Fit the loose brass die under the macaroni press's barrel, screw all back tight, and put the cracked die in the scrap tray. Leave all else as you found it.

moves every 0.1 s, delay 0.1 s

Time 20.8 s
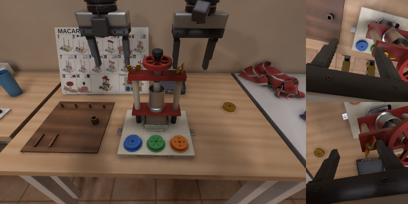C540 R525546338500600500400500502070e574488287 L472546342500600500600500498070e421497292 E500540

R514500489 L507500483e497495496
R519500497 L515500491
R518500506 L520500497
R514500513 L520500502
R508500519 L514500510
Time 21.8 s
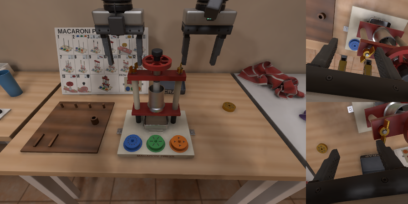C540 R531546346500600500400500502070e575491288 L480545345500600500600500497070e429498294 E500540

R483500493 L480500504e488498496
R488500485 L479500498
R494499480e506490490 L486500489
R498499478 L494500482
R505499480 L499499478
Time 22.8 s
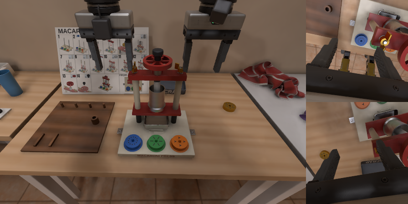C540 R532545336500600500400500502070e582488283 L476545336499600500600501498069e421495291 E500540

R504500521 L514500510e517499505
R501500521 L506500518e515503506
R494500519 L502500522e514505507
R487500513 L500500522
R482500506 L493501517
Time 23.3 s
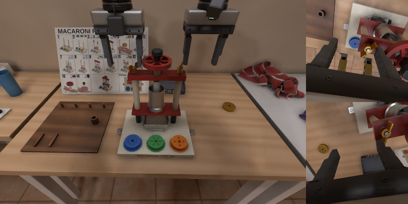C540 R532545345500600500400500502070e576490287 L480545343500600500600500497070e428496293 E500540

R480500499 L486500510
R484500490 L480500505
R491500482 L479500499
R497500478e509490489 L486500490
R500500477 L494499482
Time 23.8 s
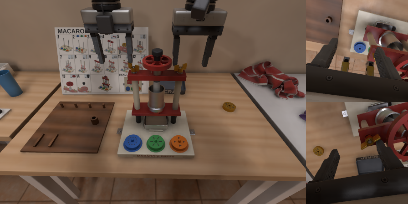C540 R525545340500600500400500503070e574488286 L472545345500600500600500498070e423498293 E500540

R508499482 L498499478
R515499490 L502499479e488493492
R519500497 L507499483e496493495
R520500502 L514500489e504495498
R515500511 L519501496
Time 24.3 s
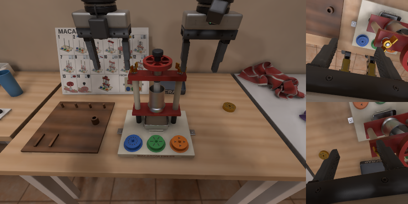C540 R531545335500600500400500502070e580487283 L473545337500600500600500498070e419495290 E500540

R507500519 L520500501
R502500523 L515500509
R499500521 L507500517
R491500515 L502500521
R483500508 L500500521
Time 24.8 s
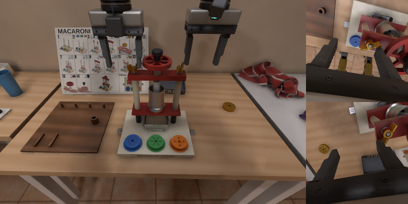C540 R532545345500600500400500502070e576490288 L480545342500600500600500498070e427496293 E500540

R481500500 L494500516
R483500496 L488500511
R489500496 L490500506
hold
hold
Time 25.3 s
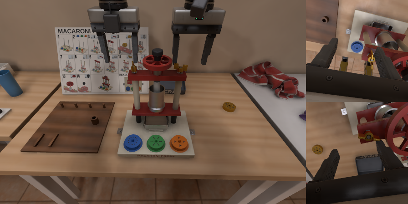C540 R525545345500600500400500502070e571490289 L477545347500600500600500497070e428498295 E500540

hold
R502487499500502500500e498493495 L500489500
R508476496500505500491 L501477499500500500497
R523480486500514500500 L509469497e514487495
R538490478500524500493 L518468496500500500493e522486496
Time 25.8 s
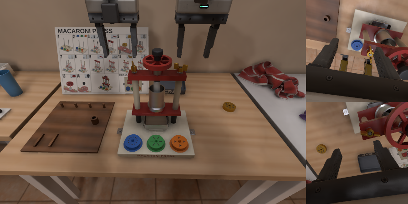C540 R530538342500600500401500513061e575486285 L478536347500600500600500498067e432495293 E500540

R542496477500531500500 L531479493e527491498
R537498480500535500497e534499479 L540492490500500500493e530496500
R528499486499538500500e527504485 L543499490e531499500
R522499490499539500497e520505489 L540502491
R519499492500539499500e514502490 L528509493
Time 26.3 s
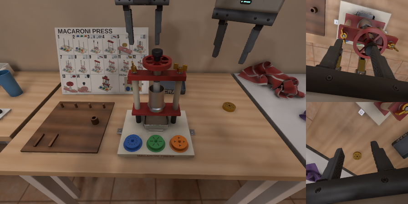C540 R547537333499600500425499566048e589485276 L496531343500600500600500497053e445492293 E500540

R517499493500539499497e514504492 L515516496
R515499494500539500500 L506518499
R514500495500537500500 L501516500
R512499495500531500500e508501493 L499511500
R509499496500522500500e508505497 L499506500
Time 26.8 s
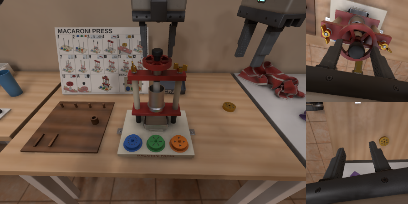C540 R556536329500600500492500600045e598486270 L502539341500600500600500498053e448495295 E500540

R505500498499512500500e505504500
L500500500500500500460
R499500501500500500500 L500500500500500500460
L500500500500500500460
R500500500 L500500500500500500490
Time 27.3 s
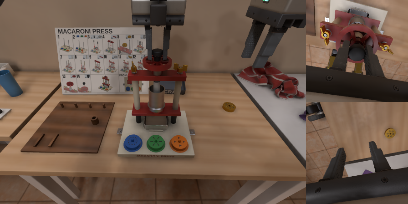C540 R557536328500600500503500600045e599487270 L502540341500600500600500498028e448495295 E500540

L500500500500500500490
L500500500500500500490
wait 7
L500499500
L500497500
L500494500
L500492500
L500491499
L500492499
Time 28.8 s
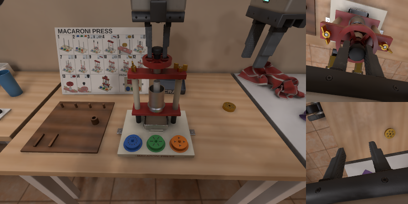C540 R557536328500600500502500600045e599487270 L502538341500600500600500498027e449495294 E500540

L500492500
L500494500
hold
hold
R497501498503508500500 L500487500
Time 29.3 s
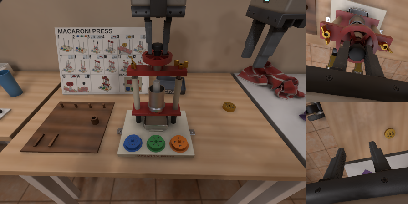C540 R557536328500600500502500600045e599487270 L502536341500600500600500498027e449494294 E500540

R494503496507518501500e508504494 L500475500
R492505494510526502500e511503490 L500469499
R490506494512531503500e511502490 L499470499
R487506494513533504500e509502491 L492471501
R487506494513533506500e507501491 L483474503
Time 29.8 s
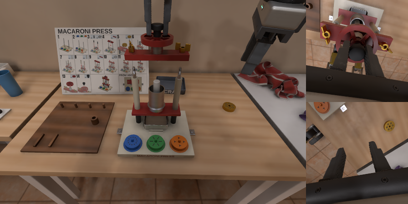C540 R553539326500599517544485589045e603488266 L502523341500600500600500497027e454492292 E500540

R487506495513533508500e507503494 L469483507
R487507496513533510500 L457493510
R485507497513533512500 L451499511
R486506498514532514500e501501499 L451500511e467500499
R486506498513531515500e501503501 L452499510e470500498
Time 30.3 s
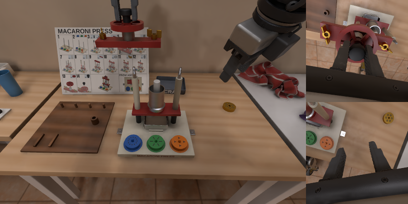C540 R545543324501590543592482536045e606488262 L479518346500600500600500497027e441490291 E500540

R487506498512529516500 L453499510e473501498
R489505498510523513500 L452500510e477503498
R492503499507516510500 L453499510e480504498
R496501500504509506500 L456499510e485504499
L460499509e489504500
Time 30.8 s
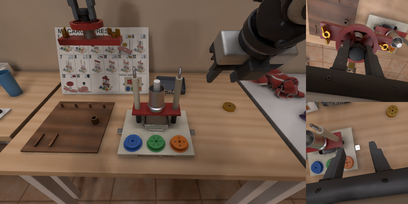C540 R539545323501582557600499499045e604487263 L455519352500600500600500497027e430491290 E500540

R501500499 L469498507e494505500
L479498504e497502500
L490498502e500501500
hold
R500500500
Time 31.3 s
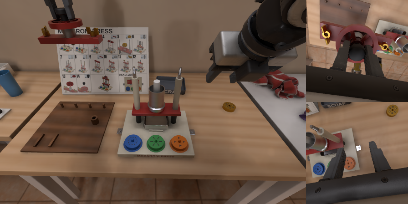C540 R540545323501582557600500497045e604487263 L443519355500600500600500498027e426493291 E500540

hold
hold
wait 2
L501498498
hold
L500498499
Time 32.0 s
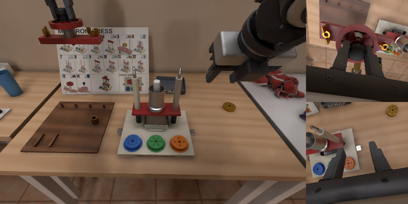C540 R539545323501582557600500497045e604487263 L443519355500600500600500498027e426493291 E500540

hold
hold
R488501501
R474503502
R462505504
R455506504
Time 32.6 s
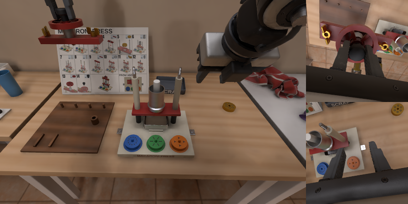C540 R530546325502582557600500497045e594483269 L443519355500600500600500498027e426493291 E500540

R450507504e451488523
R450507506e449491521
R455510512
R462514519
R478518528
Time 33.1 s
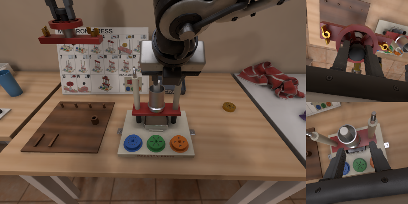C540 R506551329502582557600500497045e573480279 L443519355500600500600500498027e426493291 E500540

R493521533
R501519527
R502515517
R501509508
R501505503
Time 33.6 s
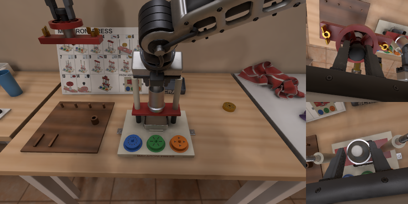C540 R502560342501582557600500497045e565487288 L443519355500600500600500498027e426493291 E500540

hold
R501500500
R500500500500500500460
R500500500500500500460
R500500499500500500460
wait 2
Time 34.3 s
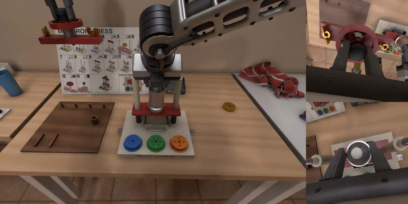C540 R502561343501582557600500497045e565488289 L443519355500600500600500498027e426493291 E500540

R500499500500500500481
hold
hold
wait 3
R501487500
R501474500e503489490
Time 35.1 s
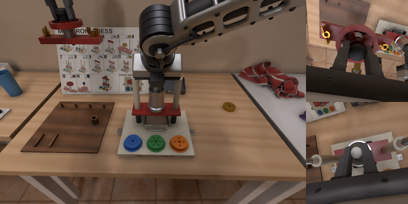C540 R502561343502582557600500498018e565488289 L443519355500600500600500498027e426493291 E500540

R500466499
R500463499
R500462500
R500464498
R500470486
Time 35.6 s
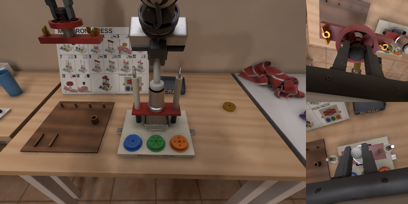C540 R503541343501582557600500497018e567482284 L443518355500600500600500498027e426493291 E500540

R502479472
R509496465
R518513467
R528526482e525501492
R534532498e527508497
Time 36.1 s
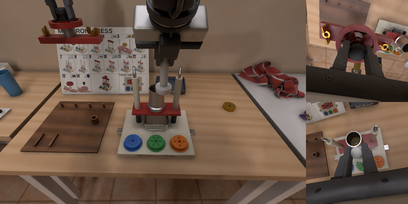C540 R510540328501582558600500498018e576478276 L443519355500600500600500498027e426493291 E500540

R537533506
R537533508
R537533509
R537533509
R537533509
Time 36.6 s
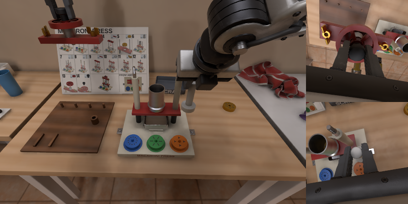C540 R528557332501582557600500498018e589485276 L443519355500600500600500498027e426493291 E500540

R536533509e534537502
R535534508e535545501
R532536508e530543498
R520536505e518533501
R508533502e507526506
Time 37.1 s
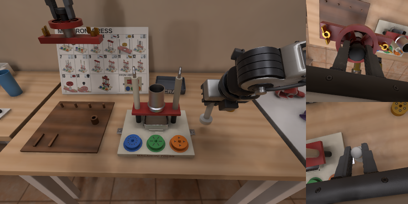C540 R546576336501582557600500497018e606505276 L443519355500600500600500498027e426493291 E500540

R502525500e501520507
R500516499e502514504
R500507499
hold
hold
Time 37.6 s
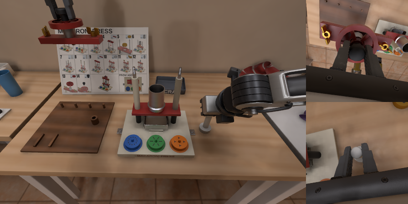C540 R547587337501582557600500498018e608515279 L443519355500600500600500498027e426493291 E500540

R500500500500500500526
hold
hold
hold
R500498498
R500489493
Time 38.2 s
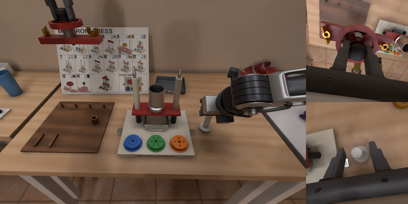C540 R547587337501582557600500497044e608515279 L443519355500600500600500498027e426493291 E500540

R499478488
R492469482
R484465481500500500507
R470470487e479477511
R458478494500500500510e465476523
